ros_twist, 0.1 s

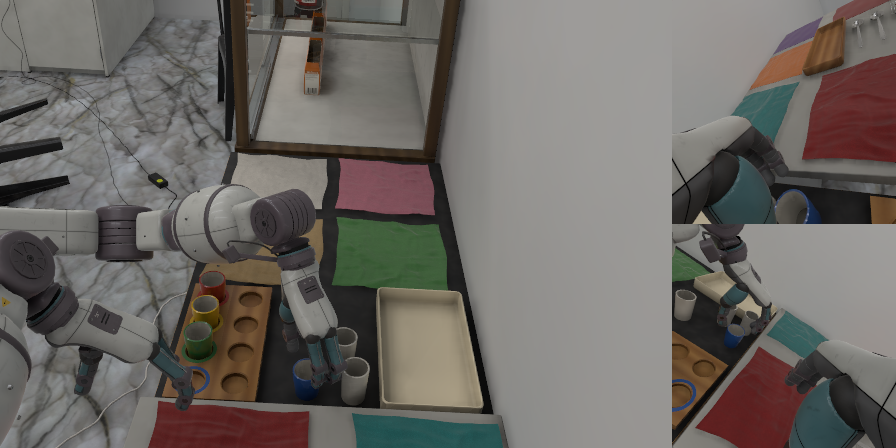R 636 -9 188, 0 0 -100, 100 0 0, 119, tips 21 -14 152, 30 130 154, 6 130 155. L 874 154 86, 0 0 -100, -59 81 0, 67, tips 21 -14 153, 30 -102 155, 6 -102 155. Base. Camera 903 -613 927, 1 81 -58, 100 3 5

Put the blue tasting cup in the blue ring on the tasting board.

right_twist: {linear: {x: 0.000, y: 0.000, z: 0.000}, angular: {x: 0.00, y: 0.00, z: 0.00}}
right_gripper: {position: 0.119}
right_thumb: {thumb_x: 0.000, thumb_y: 0.000, thumb_z: 0.000}
right_index: {index_x: 0.000, index_y: 0.000, index_z: 0.000}
right_middle: {middle_x: 0.000, middle_y: 0.000, middle_z: 0.000}
left_twist: {linear: {x: 0.001, y: 0.000, z: -0.081}, angular: {x: 0.00, y: 0.00, z: 0.00}}
left_gripper: {position: 0.068}
left_thumb: {thumb_x: 0.000, thumb_y: 0.000, thumb_z: 0.000}
left_index: {index_x: 0.000, index_y: 0.000, index_z: 0.000}
left_middle: {middle_x: 0.000, middle_y: 0.000, middle_z: 0.000}
cmd_vel: {linear: {x: 0.000, y: 0.000}, angular: {z: 0.00}}
